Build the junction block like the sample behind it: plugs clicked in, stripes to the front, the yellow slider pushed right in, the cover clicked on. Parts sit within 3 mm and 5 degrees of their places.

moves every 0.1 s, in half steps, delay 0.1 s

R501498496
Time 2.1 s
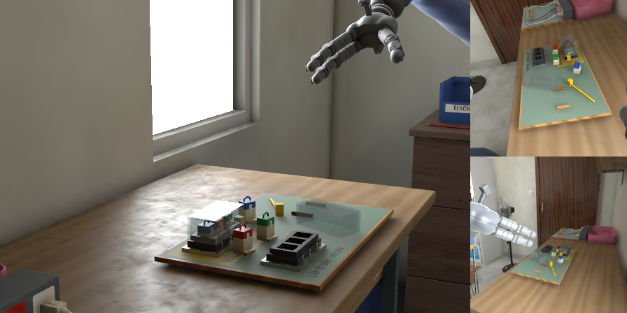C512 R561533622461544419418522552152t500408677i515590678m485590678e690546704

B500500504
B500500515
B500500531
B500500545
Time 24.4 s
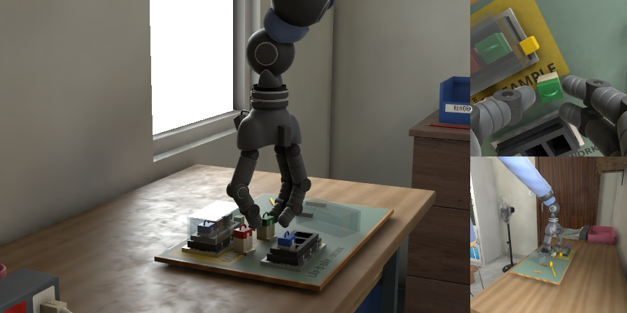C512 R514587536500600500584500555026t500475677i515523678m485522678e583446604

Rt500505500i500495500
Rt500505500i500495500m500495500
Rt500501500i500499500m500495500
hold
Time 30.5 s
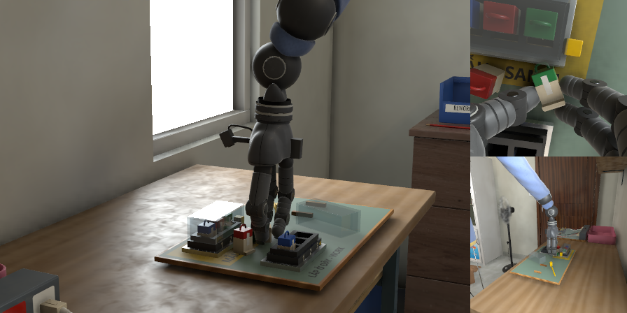C512 R513592534495600500535502594016t500480677i515520678m485517678e583445601

Rm500496500
Rm500495500
Rm500495500
Rm500495500
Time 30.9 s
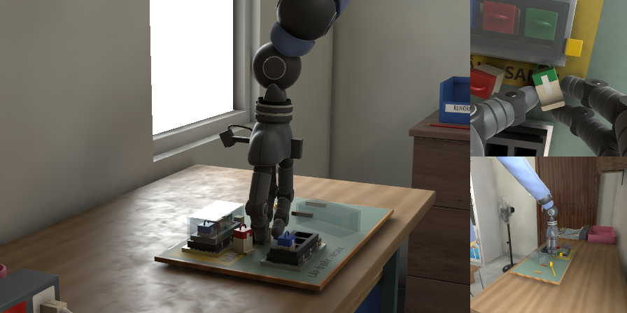C512 R513592534495600500535502594016t500478677i515521678m485513678e583445601

Rm500495500
Rt500504499i500497499m500499499
Rt500504500i500497500m500498500
Rt500505500i500495500
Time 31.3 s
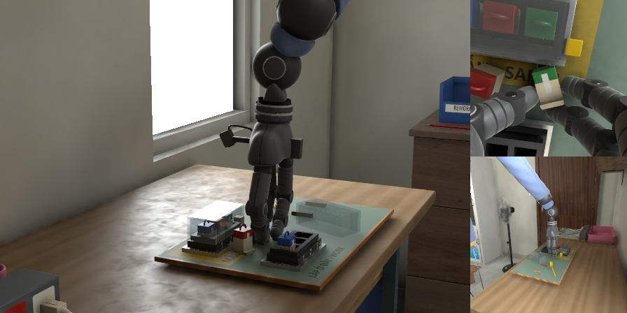C512 R513592534495600500535502594013t500479677i515521678m485508678e583445601

Rt500501500i500499500m500498500
Rt500504498i500497498m500496498
Rt500506496i500494497m500494497
Rt500507497
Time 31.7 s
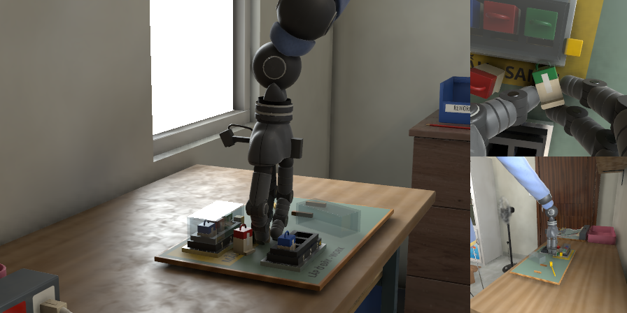C512 R513592534495600500535502594011t500480677i515520678m485507678e583445601

Rt500507498i500493498
Rm500497499
hold
hold
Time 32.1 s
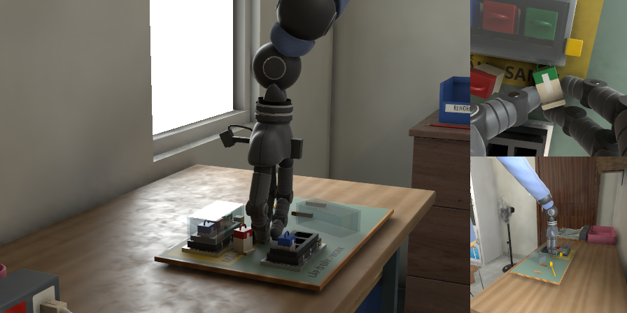C512 R513592534495600500535502594009t500482676i515520678m485505677e583445601

R503494499
R506490502500502500500
R509486511500510500500
R514486521502520501500
R516486530502534501500
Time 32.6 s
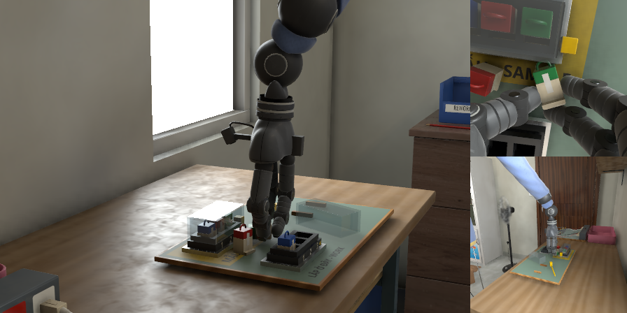C512 R514591535495600500538502593009t500482676i515520678m485505677e584444603

R516488536500546500500
R510490541500556500500
R506494540503562499500e499514529
R497494529503564499500
